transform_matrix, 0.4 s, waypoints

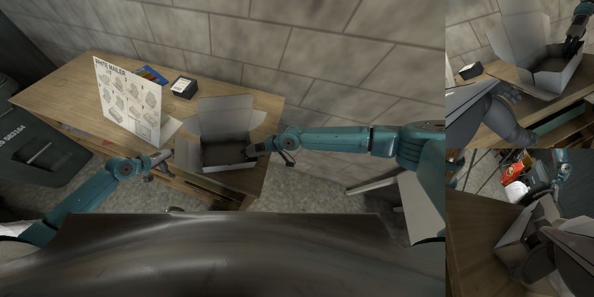R 417 -134 30, 29 -2 -96, -6 100 -4, 23, tips 15 28 125, 21 66 126, 4 66 126. L 360 200 35, -8 -41 -91, -94 33 -6, 73, tips 15 -3 125, 21 -91 126, 4 -91 126. Base. Head 0 60. Camera 96 0 640, 51 0 -86, 0 -100 0
right matrix: -0.954 -0.064 0.293 0.417 -0.073 0.997 -0.022 -0.134 -0.291 -0.042 -0.956 0.030; gripper: 0.023; thumb: 0.015 0.028 0.125; index: 0.021 0.066 0.126; middle: 0.004 0.066 0.126
left matrix: -0.329 -0.941 -0.085 0.360 -0.850 0.334 -0.407 0.200 0.411 -0.061 -0.910 0.035; gripper: 0.073; thumb: 0.015 -0.003 0.125; index: 0.021 -0.091 0.126; middle: 0.004 -0.091 0.126
base: 0.000 0.000 0.000
head: 0.002 1.040

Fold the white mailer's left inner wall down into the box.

right matrix: -0.954 -0.063 0.293 0.417 -0.073 0.997 -0.022 -0.134 -0.290 -0.042 -0.956 0.029; gripper: 0.008; thumb: 0.015 0.033 0.125; index: 0.021 0.054 0.126; middle: 0.004 0.056 0.126
left matrix: -0.330 -0.940 -0.083 0.356 -0.854 0.335 -0.397 0.241 0.401 -0.061 -0.914 0.113; gripper: 0.072; index: 0.021 -0.090 0.126; middle: 0.004 -0.090 0.126
base: 0.000 0.000 -0.001
